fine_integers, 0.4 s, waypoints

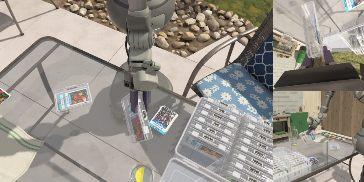R 586 -166 272, 66 -19 -73, -9 94 -32, 33. Camera 920 -267 905, -53 14 -84, 26 97 0
58576,-16562,27159,-2572,24068,-3550,3324

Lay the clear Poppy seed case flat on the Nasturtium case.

51333,-24336,26074,1148,25067,-8887,2336
